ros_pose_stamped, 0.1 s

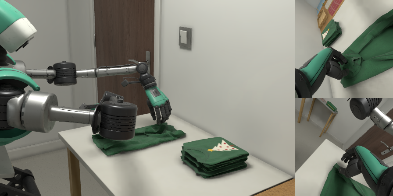R 422 90 58, 1 28 -96, 1 96 28, 23, tips 15 28 124, 21 66 125, 4 65 125, -13 66 121, -28 68 109. L 671 18 68, 18 11 -98, -2 99 11, 22, tips 15 -28 124, 21 -65 125, 4 -65 126, -13 -65 122, -28 -68 109. Base. Camera -26 -1136 593, 47 83 -30, 87 -49 1
right_pose: {position: {x: 0.4225, y: 0.0904, z: 0.0576}, orientation: {x: 0.006, y: 0.990, z: 0.143, w: 0.004}}
right_gripper: {position: 0.0228}
right_thumb: {thumb_x: 0.0154, thumb_y: 0.0278, thumb_z: 0.1240}
right_index: {index_x: 0.0208, index_y: 0.0657, index_z: 0.1252}
right_middle: {middle_x: 0.0042, middle_y: 0.0654, middle_z: 0.1250}
right_ring: {ring_x: -0.0127, ring_y: 0.0660, ring_z: 0.1215}
right_little: {little_x: -0.0279, little_y: 0.0679, little_z: 0.1094}
left_pose: {position: {x: 0.6710, y: 0.0184, z: 0.0682}, orientation: {x: -0.008, y: 0.994, z: 0.054, w: 0.090}}
left_gripper: {position: 0.0224}
left_thumb: {thumb_x: 0.0152, thumb_y: -0.0280, thumb_z: 0.1243}
left_index: {index_x: 0.0208, index_y: -0.0655, index_z: 0.1253}
left_middle: {middle_x: 0.0044, middle_y: -0.0654, middle_z: 0.1256}
left_ring: {ring_x: -0.0127, ring_y: -0.0654, ring_z: 0.1219}
left_little: {little_x: -0.0277, little_y: -0.0680, little_z: 0.1093}
base: {forward: 0.0000, left: 0.0000, turn_left: 0.000}

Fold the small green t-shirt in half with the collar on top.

right_pose: {position: {x: 0.4243, y: 0.0958, z: 0.0640}, orientation: {x: 0.006, y: 0.993, z: 0.118, w: 0.002}}
right_gripper: {position: 0.0226}
right_thumb: {thumb_x: 0.0153, thumb_y: 0.0279, thumb_z: 0.1240}
right_index: {index_x: 0.0207, index_y: 0.0657, index_z: 0.1253}
right_middle: {middle_x: 0.0040, middle_y: 0.0662, middle_z: 0.1251}
right_ring: {ring_x: -0.0127, ring_y: 0.0661, ring_z: 0.1214}
right_little: {little_x: -0.0278, little_y: 0.0680, little_z: 0.1094}
left_pose: {position: {x: 0.6697, y: 0.0284, z: 0.0737}, orientation: {x: -0.008, y: 0.995, z: 0.043, w: 0.086}}
left_gripper: {position: 0.0223}
left_thumb: {thumb_x: 0.0151, thumb_y: -0.0281, thumb_z: 0.1243}
left_index: {index_x: 0.0208, index_y: -0.0653, index_z: 0.1253}
left_middle: {middle_x: 0.0045, middle_y: -0.0655, middle_z: 0.1256}
left_little: {little_x: -0.0271, little_y: -0.0675, little_z: 0.1087}
base: {forward: 0.0001, left: 0.0000, turn_left: 0.000}
